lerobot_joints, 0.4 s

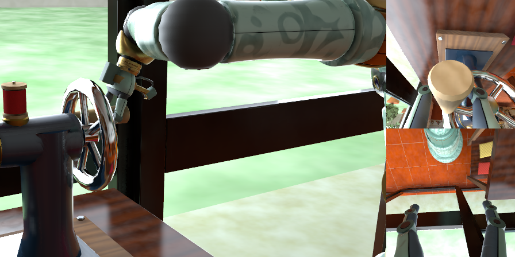R joints 110 11 -85 92 107 -97 -6, 354 54 1109, 0 0 -100, 0 100 0, 83, tips 0 -49 96, 0 49 97. L joints 109 90 -110 113 65 -96 23, 309 441 984, 0 42 -91, -100 0 0, 0, tips 0 4 95, 0 0 93. Torso joints 399. Camera -476 831 1231, 78 -56 -27, -57 -82 4
{"right_j1.pos": 110.4, "right_j2.pos": 10.7, "right_j3.pos": -84.8, "right_j4.pos": 92.5, "right_j5.pos": 106.7, "right_j6.pos": -97.3, "right_j7.pos": -6.4, "right_grip.pos": 100, "right_thumb_x.pos": 0.0, "right_thumb_y.pos": -49.5, "right_thumb_z.pos": 96.5, "right_index_x.pos": 0.0, "right_index_y.pos": 49.0, "right_index_z.pos": 96.9, "left_j1.pos": 109.2, "left_j2.pos": 90.0, "left_j3.pos": -109.9, "left_j4.pos": 113.3, "left_j5.pos": 64.9, "left_j6.pos": -95.6, "left_j7.pos": 22.9, "left_grip.pos": 0, "left_thumb_x.pos": 0.0, "left_thumb_y.pos": 4.2, "left_thumb_z.pos": 95.2, "left_index_x.pos": 0.0, "left_index_y.pos": 0.5, "left_index_z.pos": 93.1, "t1.pos": 398.7}

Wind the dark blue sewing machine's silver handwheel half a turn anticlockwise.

{"right_j1.pos": 110.3, "right_j2.pos": 10.6, "right_j3.pos": -84.8, "right_j4.pos": 92.3, "right_j5.pos": 106.6, "right_j6.pos": -97.3, "right_j7.pos": -6.4, "right_grip.pos": 100, "right_thumb_x.pos": 0.0, "right_thumb_y.pos": -49.5, "right_thumb_z.pos": 96.5, "right_index_x.pos": 0.0, "right_index_y.pos": 49.0, "right_index_z.pos": 96.9, "left_j1.pos": 113.2, "left_j2.pos": 93.6, "left_j3.pos": -103.5, "left_j4.pos": 117.0, "left_j5.pos": 67.7, "left_j6.pos": -104.9, "left_j7.pos": 19.1, "left_grip.pos": 0, "left_thumb_x.pos": 0.0, "left_thumb_y.pos": -26.4, "left_thumb_z.pos": 63.6, "left_index_x.pos": 0.0, "left_index_y.pos": 31.9, "left_index_z.pos": 49.1, "t1.pos": 398.9}
